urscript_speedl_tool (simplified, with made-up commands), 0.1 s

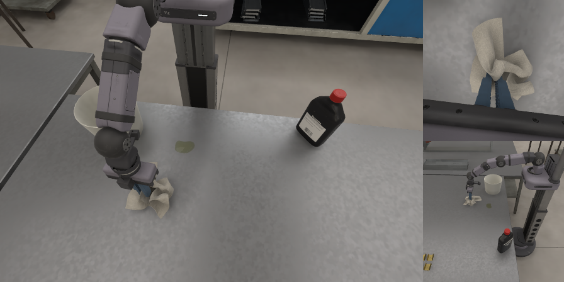R -220 641 203, -2 100 -8, 98 0 -20, 9. Camera 661, 0 85 53, 100 0 0

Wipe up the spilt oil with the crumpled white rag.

speedl(in_tool([-0.003, -0.001, -0.009, 0.00, 0.00, 0.00]), a=5)
rq_move(247)
